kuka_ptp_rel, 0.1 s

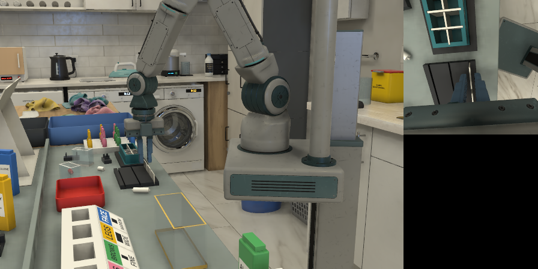R joints -41 26 -36 133 33 29 45, 414 59 41, 0 0 -100, -91 -41 0, 13. Torso joints 537. Base. Camera 110 1258 381, 11 -97 -21, -99 -11 -1

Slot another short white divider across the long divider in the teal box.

PTP_REL {A1 0.12, A2 0.13, A3 0.19, A4 0.05, A5 0.20, A6 -0.17, A7 -0.15}
